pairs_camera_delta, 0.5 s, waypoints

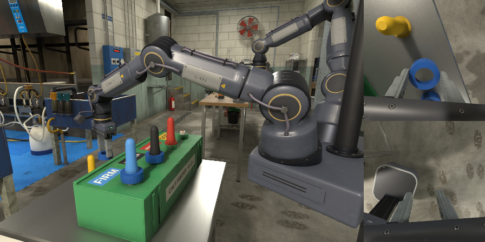R 367 -131 1087, 0 97 24, 48 -21 85, 42. L -295 118 852, -1 97 24, -69 -17 70, 53. Base. Camera 382, 0 -97 -23

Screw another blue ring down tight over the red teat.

R: position x=+1 y=+0 z=+0 rotation rx=+0.0 ry=+0.0 rz=+0.1 | L: position x=+127 y=-134 z=-77 rotation rx=-0.1 ry=-28.8 rz=-7.3 grip=-9 | base forward=+0 left=+0 turn_left=+0.0
